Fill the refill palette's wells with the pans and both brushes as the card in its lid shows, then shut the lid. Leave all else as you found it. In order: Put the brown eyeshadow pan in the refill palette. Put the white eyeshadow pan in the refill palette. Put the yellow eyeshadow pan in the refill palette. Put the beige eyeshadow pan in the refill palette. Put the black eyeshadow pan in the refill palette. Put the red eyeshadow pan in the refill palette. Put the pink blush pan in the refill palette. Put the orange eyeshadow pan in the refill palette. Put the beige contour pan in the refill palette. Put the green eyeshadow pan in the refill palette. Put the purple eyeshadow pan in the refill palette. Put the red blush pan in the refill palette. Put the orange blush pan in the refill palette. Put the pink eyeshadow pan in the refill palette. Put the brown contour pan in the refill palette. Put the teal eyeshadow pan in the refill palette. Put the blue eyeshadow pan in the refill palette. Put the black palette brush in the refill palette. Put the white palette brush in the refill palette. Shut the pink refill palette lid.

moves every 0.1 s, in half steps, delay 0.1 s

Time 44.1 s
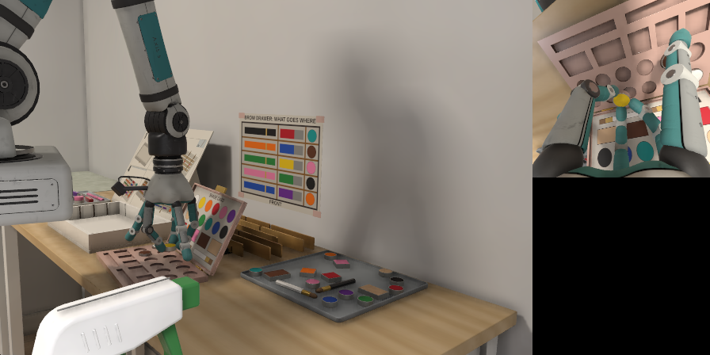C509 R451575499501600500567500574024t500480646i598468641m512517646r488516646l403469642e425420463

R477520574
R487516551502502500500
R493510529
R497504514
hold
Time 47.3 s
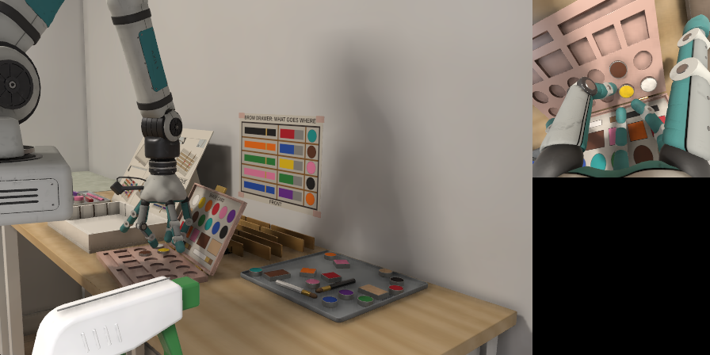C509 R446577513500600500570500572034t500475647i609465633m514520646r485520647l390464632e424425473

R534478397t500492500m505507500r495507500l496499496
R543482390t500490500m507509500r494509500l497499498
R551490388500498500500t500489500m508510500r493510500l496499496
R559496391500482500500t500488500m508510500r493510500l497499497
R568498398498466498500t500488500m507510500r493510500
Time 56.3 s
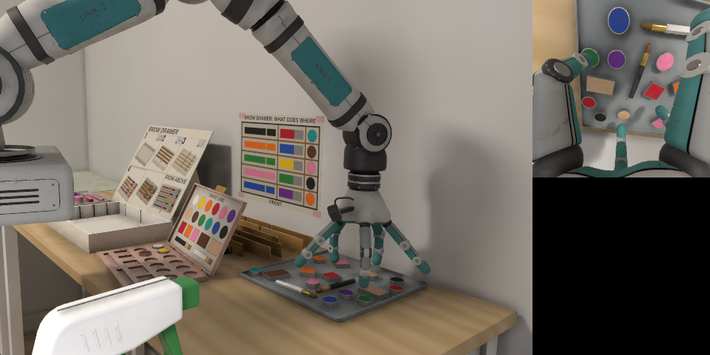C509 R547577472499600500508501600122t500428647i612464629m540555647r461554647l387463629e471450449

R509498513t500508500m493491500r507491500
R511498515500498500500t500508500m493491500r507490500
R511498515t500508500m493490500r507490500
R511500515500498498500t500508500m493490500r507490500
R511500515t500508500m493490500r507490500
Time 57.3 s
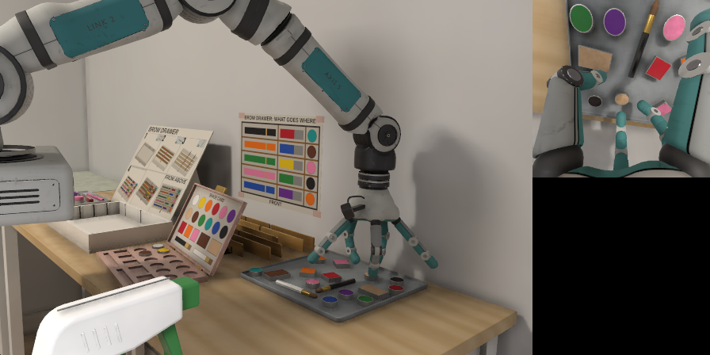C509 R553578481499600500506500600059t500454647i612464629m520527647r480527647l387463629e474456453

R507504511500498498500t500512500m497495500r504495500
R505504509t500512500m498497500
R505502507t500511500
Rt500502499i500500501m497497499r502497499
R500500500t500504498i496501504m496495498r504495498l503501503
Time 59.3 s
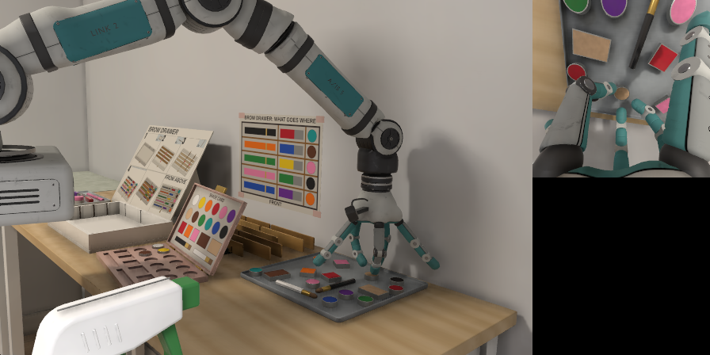C509 R556580484500600500505500600034t500475646i611464631m515520646r485520646l389464631e476460455

R498510500
R496522500t500501500m499499500r501499500l499499498
R496520500i499500500l499499499
R498512498t500504499i497501503m498497499r502497499l501500501
Rt500502500i500500499m499498500r501498500l497499497
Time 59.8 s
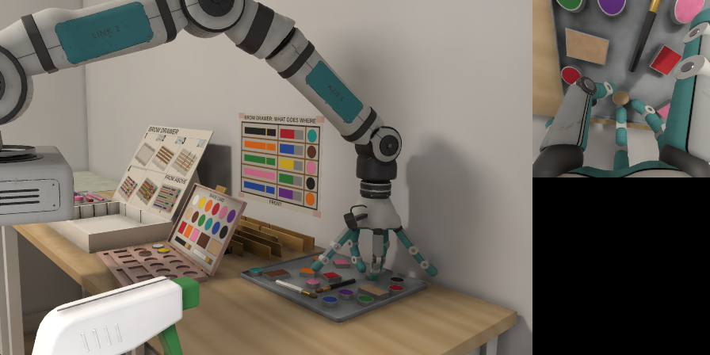C509 R555583484500600500505500600033t500475646i613463629m514520646r486520646l390464632e476462456

R500502498t500504500m498497500r502497500
Rt500503501i503499497m498497501r502497501
Rt500504501
Rt500502499i503499497m499499499r501498499l499500499
R498498498t500504497i499500501m498497497r502497497l502501502
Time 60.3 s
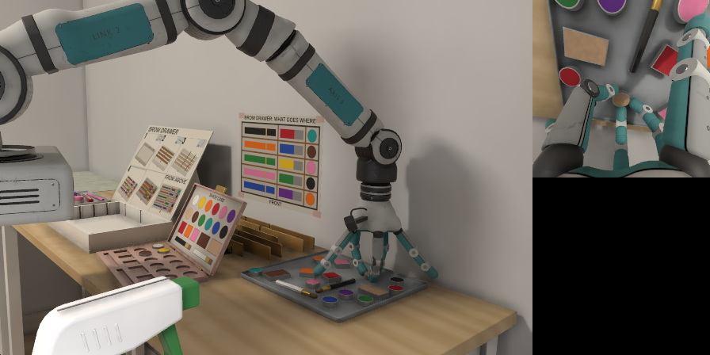C509 R555584484500600500505500600026t500479647i610464632m512517647r488517647l389464631e477463456

R498488498i496501503l504501504
R494472497t500506498i495502504m496495498r504495498l505502504
R474468494t500506498i495502504l505502504
R449472485i494502505l505501504
R420470474i494502504l506502504
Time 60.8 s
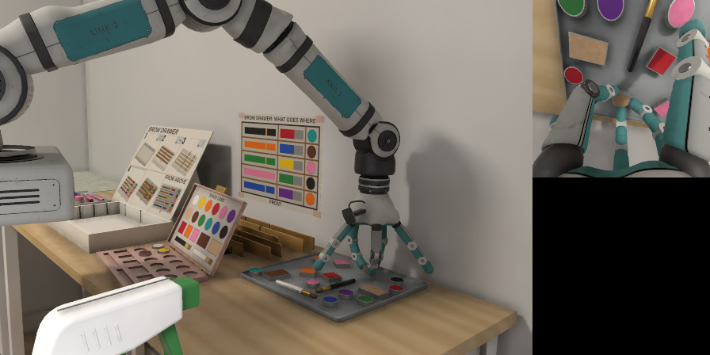C509 R553580484500600500505500600024t500480646i605466636m512516646r488516646l395466636e475458455

R397470466l505501503
R385476461500502500500i499500501l502501501
R383486459500502502500i497501502l503501502
R384494457l504501502
R383498459i499501500
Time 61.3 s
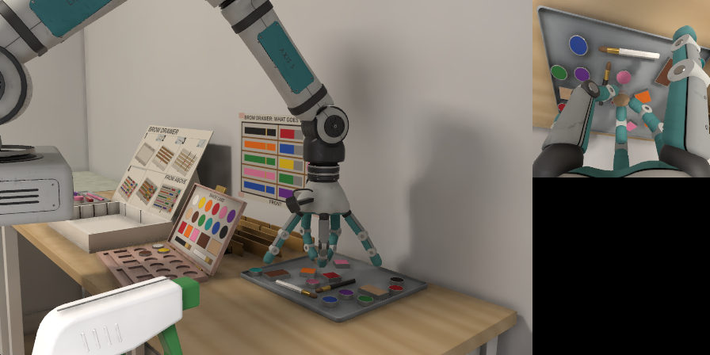C509 R526574475501600500506500600024t500480646i600467640m512516647r488516647l400468640e460436450

R381500465i499500500
R378500470500502502500i499500500l503501501
R377498482i496501502l502501501
R378498494
R378498513
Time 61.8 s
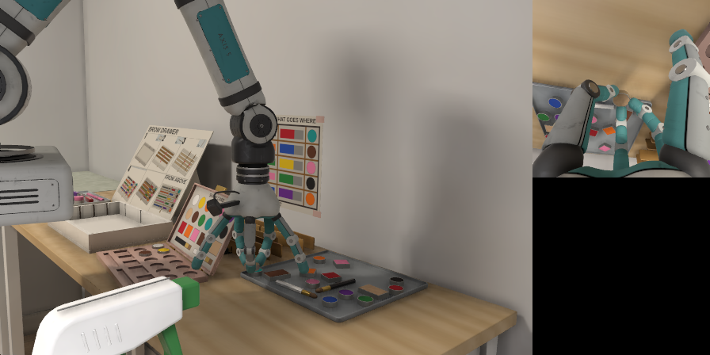C509 R492574467500600500507500600024t500480646i596468641m512516647r488516647l406469643e445423447

R383498531
R389498550
R397500565
R406500577
R413498586
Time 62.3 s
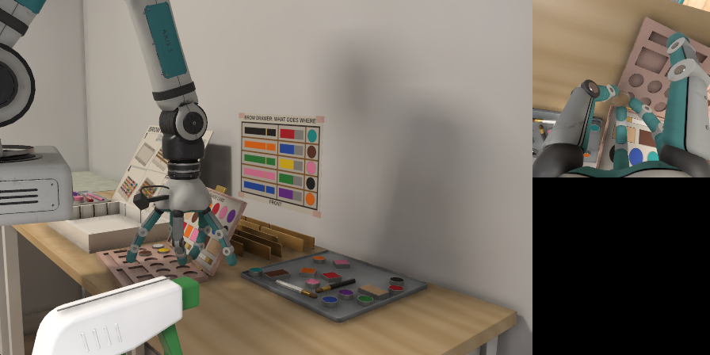C509 R463574476501600500507500600024t500480646i594469643m512516647r488516647l407470643e430418453

R421498595
R428502602
R434510602
R442516599
R454518584
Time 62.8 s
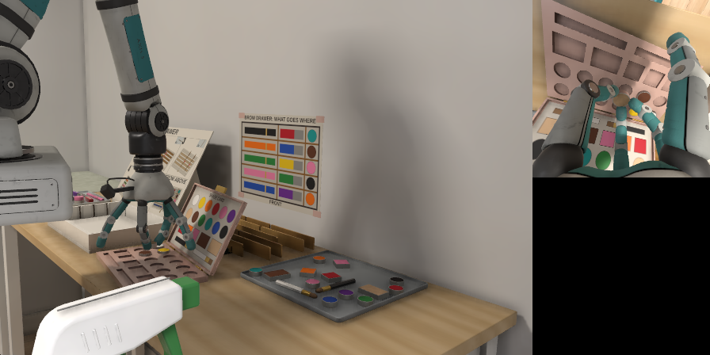C509 R439575504501600499507500600024t500480646i594469643m512516647r488516647l407470643e420420466

R466518567
R478514546
R487510527
R495504512
hold
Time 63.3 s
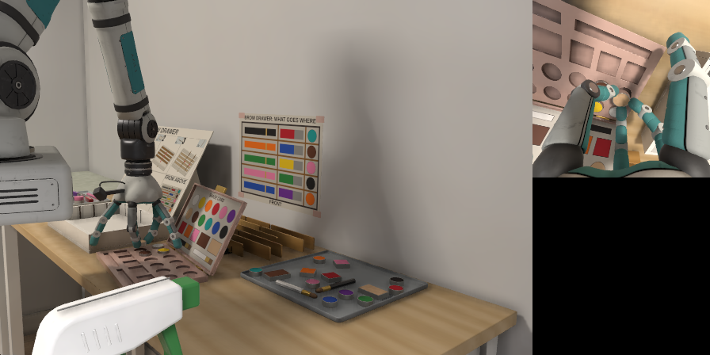C509 R431580520500600500506500600024t500480646i594469643m512516647r488516647l407470643e417425477

R500498500
hold
hold
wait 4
R500504498
R500510500t500504498m498497498r502496498
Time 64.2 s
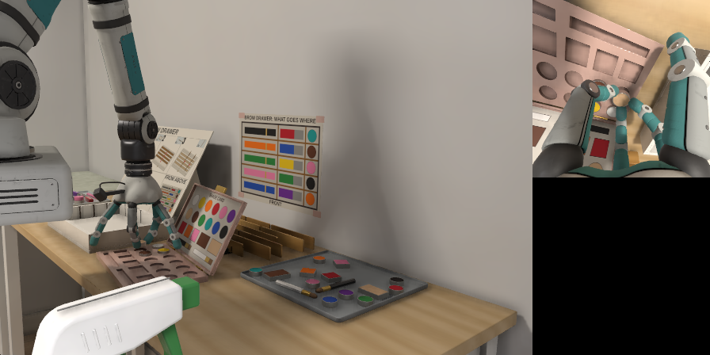C509 R431580521500600500507500600024t500480646i594469643m512516647r488516647l407470643e417426478

R500510500t500501499m499499499r501499499
R500506498t500499500m500501500r500501500
Rr500501500
R500500498t500499500m501501500r499501500
Rt500499500m501501500r499501500
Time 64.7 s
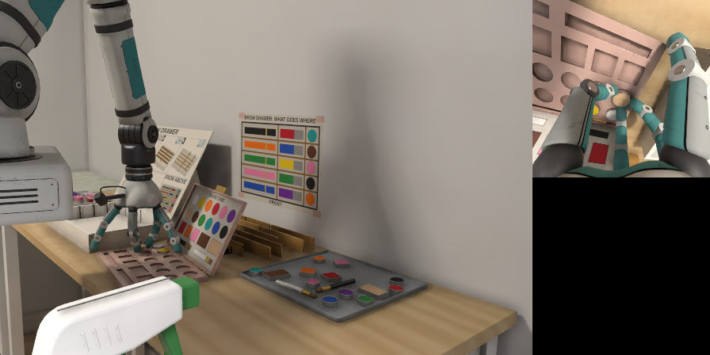C509 R431582521500600500507500600026t500479647i594469643m512517647r488517647l407470643e417427480

Rt500497500m502503500r498503500
R500496498t500496500r497504500
R500494498t500496500
Rt500499500i505498497l495498497
Ri511497493l489496493
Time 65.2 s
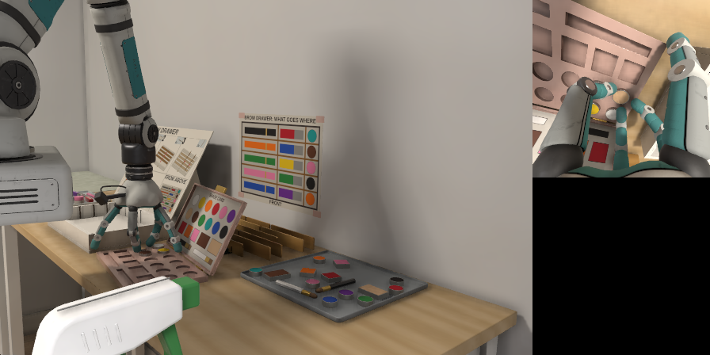C509 R431582521500600500507500600033t500475647i594469643m514520647r486520647l407470643e417427479

Ri512496492r500499500l488496493
R498498498i509497494l491497494
R498496498
R500486498i504499497l497499497
R503476492500502500500i504499496l497499498
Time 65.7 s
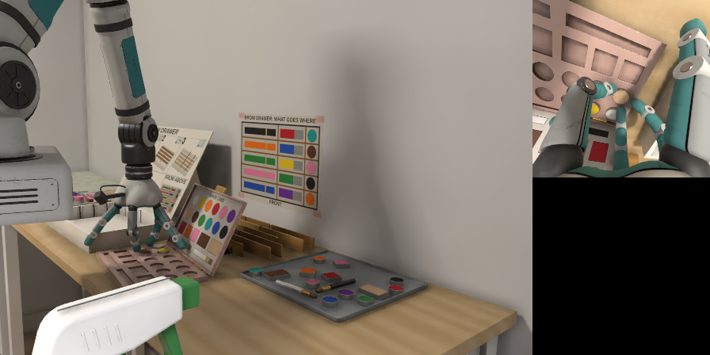C509 R431582521500600500507500600034t500475647i606465635m515520647r485520647l395466636e417427479

R513472473500504500500i505499496l495499496
R525472450500508500500i504499496
R544476422500512500500l495499496
R560480399500514500500i501500499l495498495
R571488390500516498500i502499498l495498496
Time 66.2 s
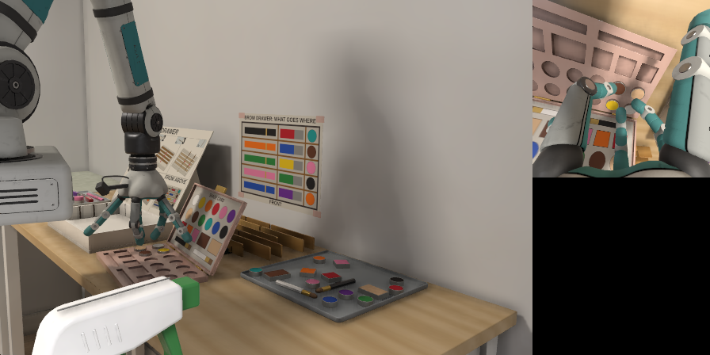C509 R437575511500600500512500599034t500475647i611464631m515520647r485520647l392465634e419421469

R577496391500518498500i502499498
R582500397500518500500i504499496
R588500402498516500500
R597500409498516498500
R604500417498518498500
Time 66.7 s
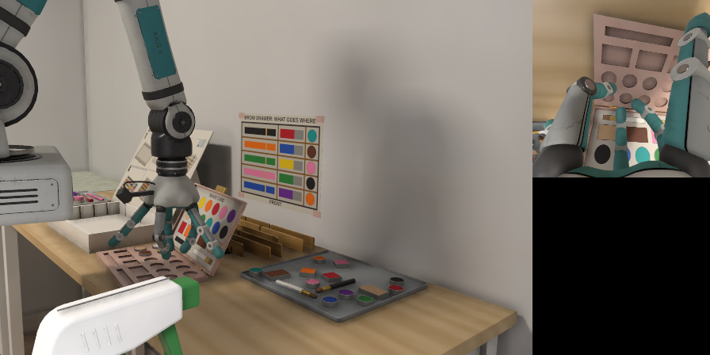C509 R458574482499600501528499596034t500475647i610464632m515520647r485520647l388464630e429418454

R613500428498518498500i502499497
R620500443498518498500
R626500460498518500500
R631498474498518500500i502499498
R634498489498516498500i502499498
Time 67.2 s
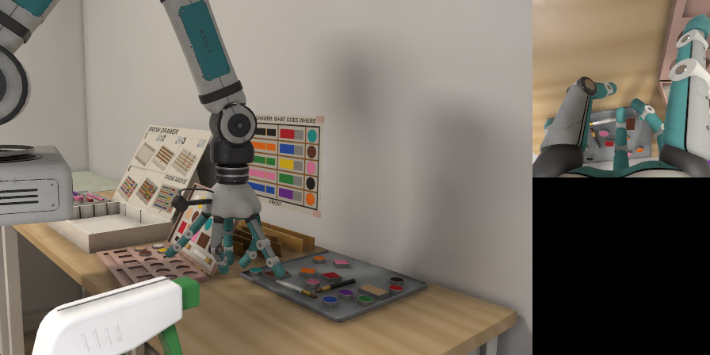C509 R490574465499600501544499590034t500475647i609465633m515520647r485520647l389464631e444422445

R633500501498516498500
R629500512498518498500
R629498520500518498500i504499496
R628498528500518498500
R626502532500518498500
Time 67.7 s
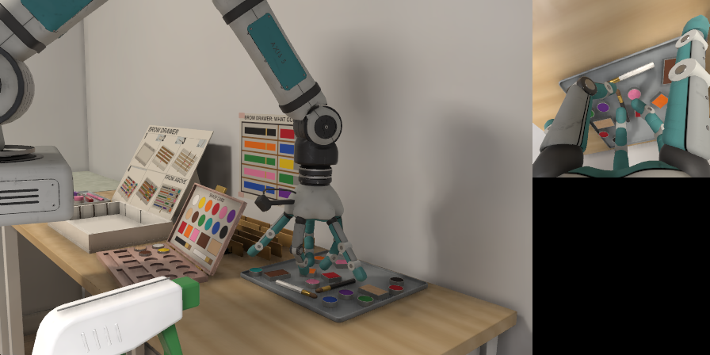C509 R527574466499600501558500581034t500475647i608465633m515520647r485520647l389464631e461436446

R619508533500516498500
R611512533500516498500
R594516529500514498500
R574518523500510498500
R551514515500506498500
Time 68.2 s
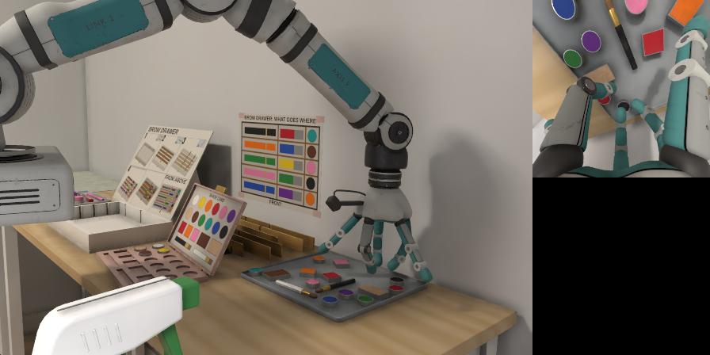C509 R559577475499600500570501571034t500475647i608465633m515520647r485520647l389464631e477459450

R531510509502504498500
R514504505
hold
R498498500500500498500
R498498498
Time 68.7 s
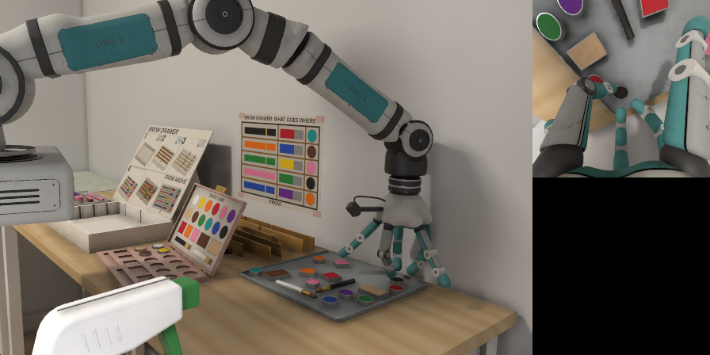C509 R567580477499600501573500569034t500475647i608465633m515520647r485520647l389464631e480469451

hold
hold
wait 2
R498510498
R496522498t500501500m499499500r501499500
R496522498t500503499m498497499r502498499l499500499
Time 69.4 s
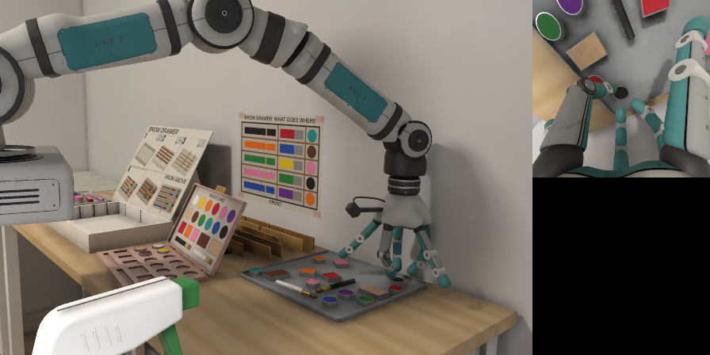C509 R567581477500600501573500569034t500475647i608465633m515520647r485520647l389464631e481469451

R498512498t500501500m499499500r501499500
R498504498t500504500m498497500r502497500
R498502498t500504500m498496500r502497500l498499498
Rt500504500r503497500
Rt500502499m498498499r502498499l498499498
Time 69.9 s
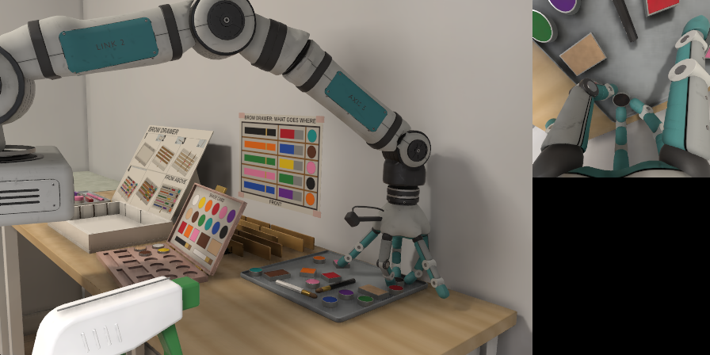C509 R566584477500600501573500569027t500479646i608465633m513517647r487517646l389464631e481471452

Rt500504497i501500499m497496497r502497498l502501502
R498498500i498501502l506502505
R498486500t500506498i496501503m497496498r503496498l507502506
R494472497i497501503l506502505
R473466491i497501502l506502505
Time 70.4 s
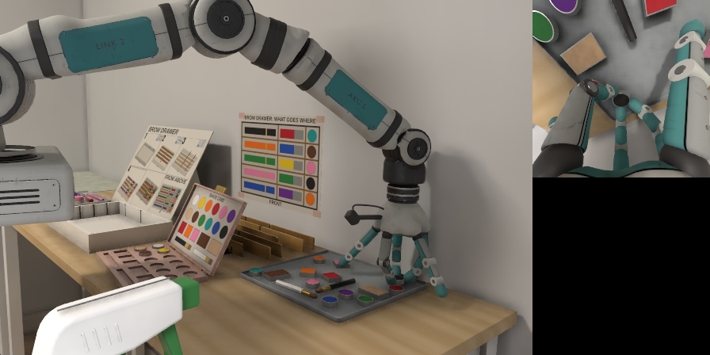C509 R566583477500600501573500569024t500480646i605466636m512516646r488516646l394465635e481471452

R449470483500498500500i497501502
R422470477
R403472469500498500500l501500500
R389478465500496500500
R381486465
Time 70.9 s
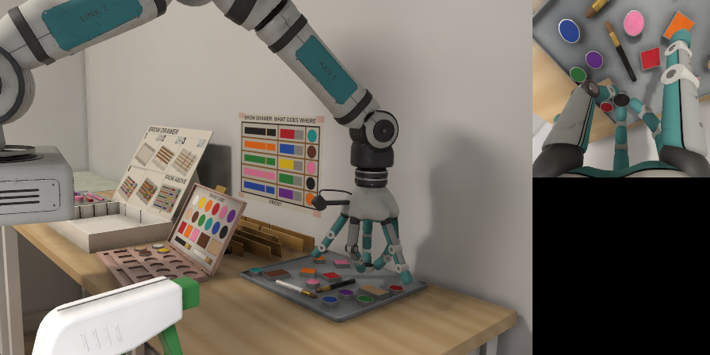C509 R547575471501600501571499570024t500480646i598469641m512517646r488516646l400467640e472450449

R374494468
R374498472500502502500
R374498476500504502500
R373498482500506502500
R370498490500508502500
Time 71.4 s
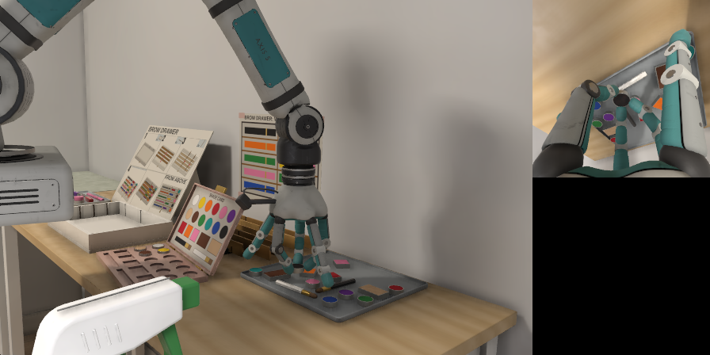C509 R513574464501600501572499569024t500480647i597469642m512517646r488516646l403468642e456431445

R371500500500510502500
R372500510500512502500
R376502520500514502500
R380508533500516502500
R388514540500516502500
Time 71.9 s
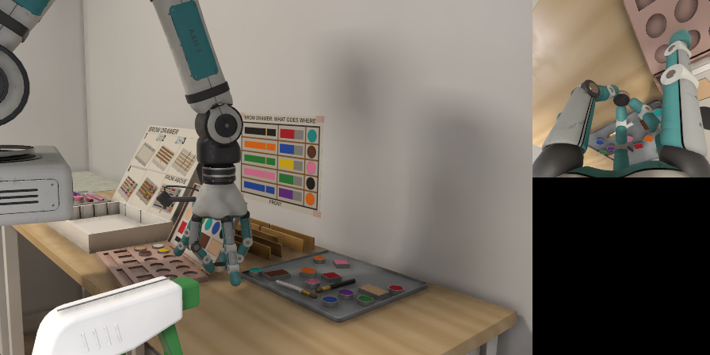C509 R477575467501600500580499560024t500480647i597469642m512516646r488516646l403468642e440420447

R406518539500514502500
R428520535502512502500
R453516528502508502500
R472512517502506502500
R485506509
